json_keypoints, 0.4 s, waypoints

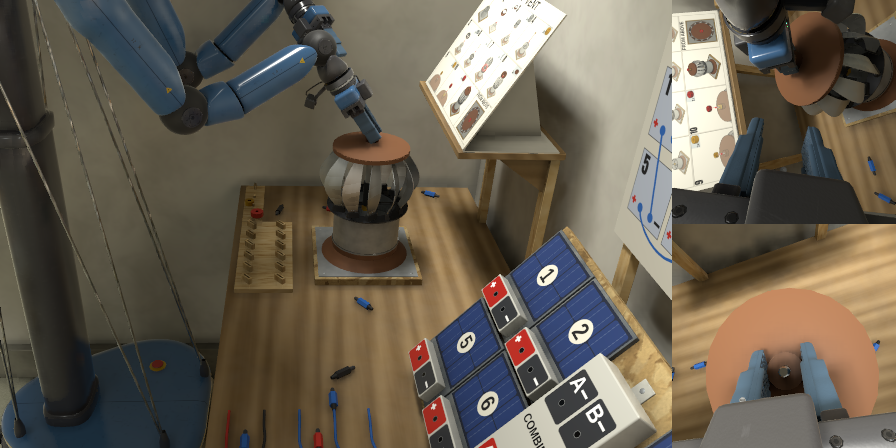R 651 -1 328, 57 -9 -82, -15 -99 0, 31. L 567 158 449, 52 -62 -59, -47 37 -80, 38. Base. Camera 451 -1423 893, 8 87 -49, 100 -6 4
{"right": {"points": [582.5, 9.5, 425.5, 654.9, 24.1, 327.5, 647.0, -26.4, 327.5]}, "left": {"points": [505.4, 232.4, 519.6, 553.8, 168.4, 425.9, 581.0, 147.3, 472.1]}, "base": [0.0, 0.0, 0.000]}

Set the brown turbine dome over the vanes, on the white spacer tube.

{"right": {"points": [582.1, -4.8, 423.7, 650.5, 9.5, 325.6, 651.7, -10.5, 325.6]}, "left": {"points": [504.8, 232.2, 519.9, 553.3, 168.2, 426.2, 580.5, 147.0, 472.4]}, "base": [-0.1, 0.0, 0.000]}
